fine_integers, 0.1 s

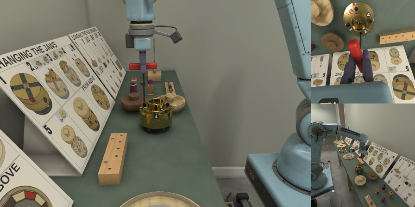R 513 -125 197, 0 0 -100, -5 100 0, 15. Camera 493 474 350, -2 -92 -40, -100 3 -1
51314,-12531,19658,742,-31385,-4,1456

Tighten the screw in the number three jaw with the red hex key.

51015,-12638,19658,7650,-30447,4,0
